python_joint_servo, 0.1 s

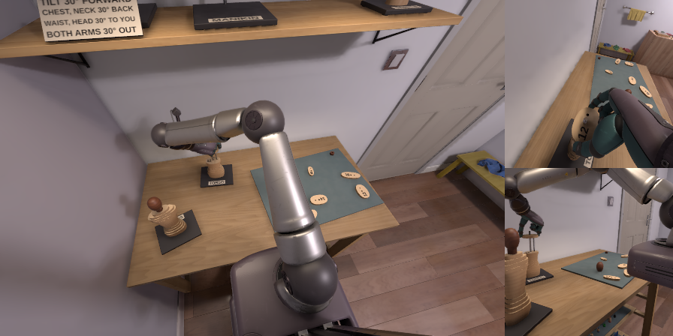R joints -8 57 49 74 101 -95 -11, 615 200 219, 44 -3 -90, -8 -100 -1, 45, tips 16 6 125, 15 87 126, 6 45 63, -10 43 56, -22 42 51. Torso joints 686. Base. Camera 17 139 805, 61 -13 -79, -21 -98 0
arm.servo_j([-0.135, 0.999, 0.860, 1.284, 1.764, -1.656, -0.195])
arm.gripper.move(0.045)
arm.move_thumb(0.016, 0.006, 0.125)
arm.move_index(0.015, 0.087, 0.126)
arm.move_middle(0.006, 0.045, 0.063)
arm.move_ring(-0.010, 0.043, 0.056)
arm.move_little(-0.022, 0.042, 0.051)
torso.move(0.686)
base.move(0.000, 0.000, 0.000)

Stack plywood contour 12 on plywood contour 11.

arm.servo_j([-0.148, 1.052, 0.834, 1.294, 1.736, -1.623, -0.148])
arm.gripper.move(0.030)
arm.move_thumb(0.017, 0.024, 0.124)
arm.move_index(0.016, 0.071, 0.125)
arm.move_little(-0.021, 0.041, 0.051)
